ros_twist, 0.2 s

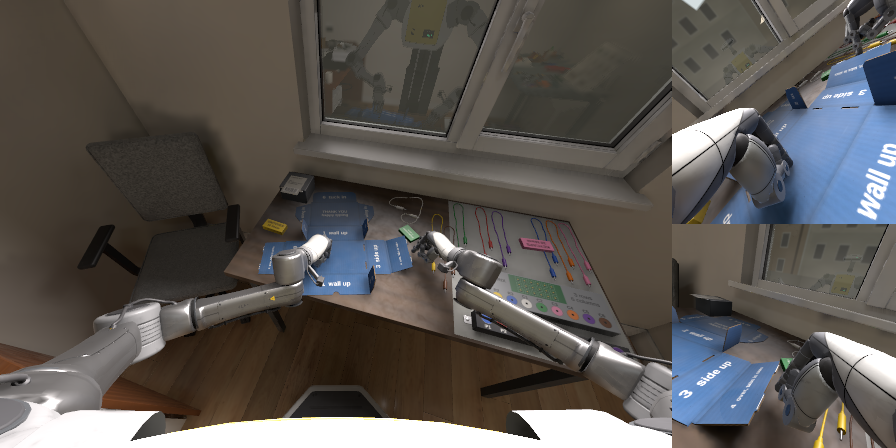R 592 -277 39, 27 41 -87, 96 1 30, 0, tips 22 48 87, 19 51 134, 7 47 81, -11 43 72. L 586 32 16, 27 -14 -95, -84 45 -30, 0, tips 23 -48 87, 19 -52 134, 7 -47 81, -11 -44 71. Base. Head 0 49. Camera 130 -1 707, 66 0 -75, 0 -100 0

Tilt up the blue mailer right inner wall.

right_twist: {linear: {x: 0.002, y: 0.005, z: -0.001}, angular: {x: 0.00, y: 0.00, z: 0.00}}
right_gripper: {position: 0.000}
right_thumb: {thumb_x: 0.000, thumb_y: 0.000, thumb_z: 0.000}
right_index: {index_x: 0.000, index_y: 0.000, index_z: 0.000}
right_middle: {middle_x: 0.000, middle_y: 0.000, middle_z: 0.000}
right_ring: {ring_x: 0.000, ring_y: 0.000, ring_z: 0.000}
left_twist: {linear: {x: 0.000, y: 0.000, z: 0.000}, angular: {x: 0.00, y: 0.00, z: 0.00}}
left_gripper: {position: 0.000}
left_thumb: {thumb_x: 0.000, thumb_y: 0.000, thumb_z: 0.000}
left_index: {index_x: 0.000, index_y: 0.000, index_z: 0.000}
left_middle: {middle_x: 0.000, middle_y: 0.000, middle_z: 0.000}
left_ring: {ring_x: 0.000, ring_y: 0.000, ring_z: 0.000}
cmd_vel: {linear: {x: 0.000, y: 0.000}, angular: {z: 0.00}}
head: {pan: 0.00, tilt: 0.00}
